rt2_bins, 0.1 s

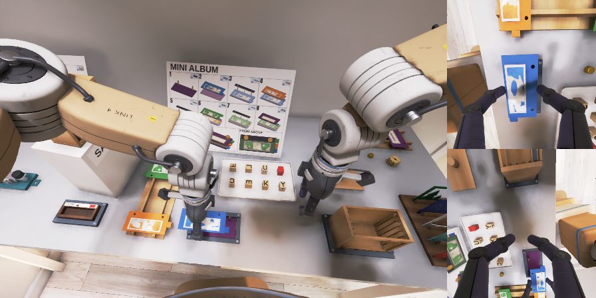R 295 -202 159, 0 0 -100, -95 31 0, 21, tips 0 -19 146, 0 18 147. L 296 41 69, 0 0 -100, 99 -15 0, 52, tips 0 34 146, 0 -34 147. Base. Camera 93 -5 608, 63 -3 -77, -5 -100 0

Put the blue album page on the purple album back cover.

0 128 128 128 128 128 128 213 128 128 128 128 128 128 124 123 128 128 128 128 180 128 128 128 128 128 128 128 128 128
